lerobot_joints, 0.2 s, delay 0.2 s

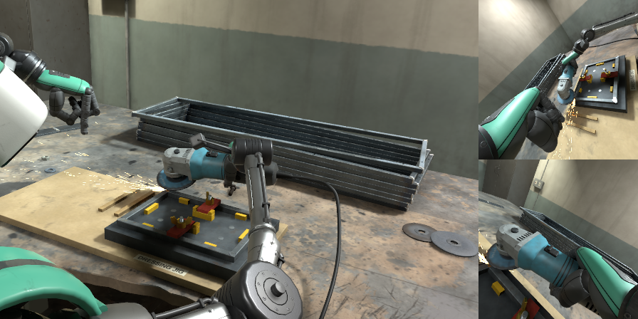R joints 95 15 -55 66 62 -47 12, 771 48 98, 23 38 -89, 79 47 40, 18, tips 17 30 121, 20 70 123, 4 58 121, -12 64 120, -28 69 109. L joints 137 83 -88 111 107 -63 -4, 560 278 205, 19 -14 -97, -79 56 -24, 0, tips 21 -44 80, 18 -45 124, 6 -44 74, -10 -40 66, -23 -38 60. Torso joints 75. Base. Camera 6 -509 500, 77 53 -35, 59 -80 7
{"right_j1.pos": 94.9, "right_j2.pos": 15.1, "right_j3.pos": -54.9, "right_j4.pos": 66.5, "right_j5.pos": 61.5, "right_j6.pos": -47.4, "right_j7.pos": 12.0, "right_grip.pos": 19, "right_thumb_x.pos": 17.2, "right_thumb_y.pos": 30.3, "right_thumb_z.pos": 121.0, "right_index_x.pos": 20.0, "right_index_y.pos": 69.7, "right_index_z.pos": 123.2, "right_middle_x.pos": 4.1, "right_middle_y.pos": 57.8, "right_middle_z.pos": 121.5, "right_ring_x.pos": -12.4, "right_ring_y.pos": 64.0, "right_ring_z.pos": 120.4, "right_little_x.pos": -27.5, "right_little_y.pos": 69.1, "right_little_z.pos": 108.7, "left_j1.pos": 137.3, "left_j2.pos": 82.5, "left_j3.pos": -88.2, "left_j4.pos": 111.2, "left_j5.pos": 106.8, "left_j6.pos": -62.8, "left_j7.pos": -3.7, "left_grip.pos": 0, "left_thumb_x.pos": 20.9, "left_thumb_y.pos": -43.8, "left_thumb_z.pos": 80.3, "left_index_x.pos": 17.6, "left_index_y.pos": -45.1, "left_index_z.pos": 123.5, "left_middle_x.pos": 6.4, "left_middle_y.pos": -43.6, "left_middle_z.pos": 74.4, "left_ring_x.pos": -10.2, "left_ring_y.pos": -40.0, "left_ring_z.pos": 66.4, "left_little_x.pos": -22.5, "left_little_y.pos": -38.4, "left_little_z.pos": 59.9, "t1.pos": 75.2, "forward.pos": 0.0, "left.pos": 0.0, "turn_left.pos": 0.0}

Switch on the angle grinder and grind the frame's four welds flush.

{"right_j1.pos": 94.9, "right_j2.pos": 15.4, "right_j3.pos": -54.7, "right_j4.pos": 67.1, "right_j5.pos": 61.5, "right_j6.pos": -47.4, "right_j7.pos": 12.2, "right_grip.pos": 4, "right_thumb_x.pos": 18.0, "right_thumb_y.pos": 62.4, "right_thumb_z.pos": 107.9, "right_index_x.pos": 20.4, "right_index_y.pos": 49.6, "right_index_z.pos": 117.9, "right_middle_x.pos": 4.2, "right_middle_y.pos": 58.5, "right_middle_z.pos": 121.2, "right_ring_x.pos": -12.4, "right_ring_y.pos": 63.9, "right_ring_z.pos": 120.4, "right_little_x.pos": -26.3, "right_little_y.pos": 67.8, "right_little_z.pos": 108.7, "left_j1.pos": 137.3, "left_j2.pos": 82.7, "left_j3.pos": -88.1, "left_j4.pos": 111.4, "left_j5.pos": 106.8, "left_j6.pos": -62.8, "left_j7.pos": -3.7, "left_grip.pos": 0, "left_thumb_x.pos": 21.0, "left_thumb_y.pos": -44.3, "left_thumb_z.pos": 79.9, "left_index_x.pos": 16.9, "left_index_y.pos": -46.8, "left_index_z.pos": 123.9, "left_middle_x.pos": 6.4, "left_middle_y.pos": -43.7, "left_middle_z.pos": 74.3, "left_ring_x.pos": -10.3, "left_ring_y.pos": -39.5, "left_ring_z.pos": 66.8, "left_little_x.pos": -22.5, "left_little_y.pos": -38.5, "left_little_z.pos": 59.8, "t1.pos": 75.6, "forward.pos": -0.1, "left.pos": 0.1, "turn_left.pos": 0.0}
